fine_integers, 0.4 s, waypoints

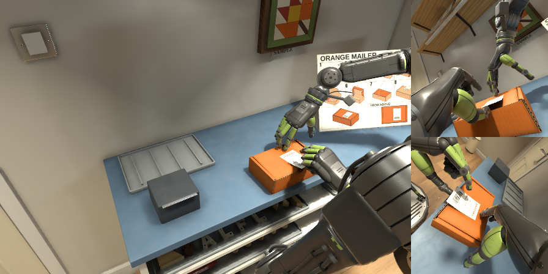R 478 -59 76, 1 -5 -100, -3 100 -5, 96, tips 15 -12 123, 21 106 124, 2 112 124, -13 107 122, -28 104 102. L 378 -1 95, 87 6 -50, -48 -18 -86, 26, tips 15 -16 123, 15 -70 126, 6 -44 74, -10 -40 65, -22 -39 59. Base. Camera -57 514 620, 75 -33 -58, -42 -91 -4
47822,-5928,7633,-429,31273,-848,9600,1497,-1208,12298,2142,10565,12422,248,11211,12371,-1272,10688,12177,-2784,10429,10225,37787,-76,9539,-17511,14121,-9589,2601,1472,-1597,12344,1549,-7037,12561,644,-4360,7403,-980,-4032,6532,-2188,-3945,5865,0,0,0

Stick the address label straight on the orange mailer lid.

47712,-6209,7665,-366,31349,-1326,9600,1503,-1210,12341,2139,10572,12455,333,10079,12682,-1271,10705,12204,-2778,10444,10229,34798,2076,10818,-17521,14121,-9568,2528,1449,-1693,12475,1610,-7052,12550,641,-4370,7425,-980,-4035,6600,-2177,-3952,5906,16,-5,0
